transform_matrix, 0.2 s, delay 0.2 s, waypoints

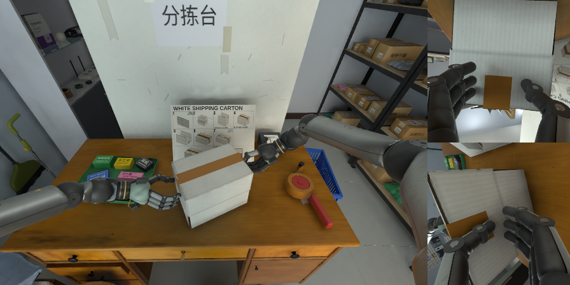R 641 -252 134, 10 76 -64, -8 -63 -77, 12, tips 0 -14 144, 23 15 146, 0 15 147, -23 15 146. L 569 53 146, 12 -91 -40, 99 14 0, 69, tips 0 44 145, 23 -43 146, 0 -42 146, -23 -44 146. Base. Head -11 40. Camera 139 -17 720, 75 -15 -65, -19 -98 0
right matrix: 0.991 -0.081 0.103 0.641 -0.131 -0.631 0.765 -0.252 0.004 -0.771 -0.636 0.134; gripper: 0.012; thumb: 0.000 -0.014 0.144; index: 0.023 0.015 0.146; middle: 0.000 0.015 0.147; ring: -0.023 0.015 0.146
left matrix: -0.058 0.991 0.124 0.569 0.393 0.137 -0.909 0.053 -0.918 -0.004 -0.397 0.146; gripper: 0.069; thumb: 0.000 0.044 0.145; index: 0.023 -0.043 0.146; middle: 0.000 -0.042 0.146; ring: -0.023 -0.044 0.146
base: 0.000 0.000 0.000
head: -0.192 0.702

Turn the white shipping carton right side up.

right matrix: 0.993 -0.073 0.095 0.638 -0.120 -0.637 0.761 -0.245 0.005 -0.767 -0.641 0.147; gripper: 0.016; thumb: 0.000 -0.019 0.146; index: 0.023 0.015 0.147
left matrix: -0.152 0.985 0.080 0.570 0.366 0.132 -0.921 0.048 -0.918 -0.111 -0.380 0.160; gripper: 0.070; middle: 0.000 -0.043 0.146; ring: -0.023 -0.043 0.146
base: 0.000 0.000 -0.001
